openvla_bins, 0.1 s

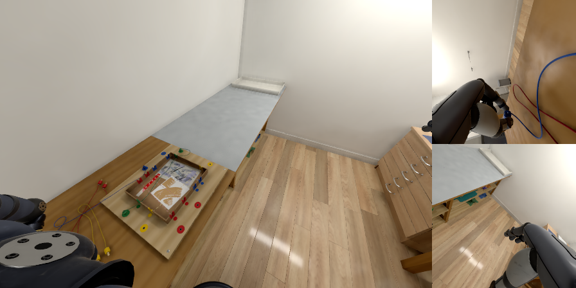R 430 0 255, 0 77 64, 34 -60 72, 96, tips 15 -12 123, 21 106 124, 4 106 125, -13 107 122, -28 104 102. L -526 418 442, 70 69 17, 40 -58 71, 3, tips 14 -33 125, 16 -58 126, 6 -44 70, -10 -40 61, -21 -40 55. Base. Head 20 40. Camera 1444, 0 -77 -64

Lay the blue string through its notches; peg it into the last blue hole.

128 128 128 128 128 128 255 128 128 128 128 128 128 128 128 128 128 128 128 128 128 128 127 126 126 129 115 127 0 128 128 128 128 128 128 128 128 127 128 128 127 128 128 127 128 128 128 128 128
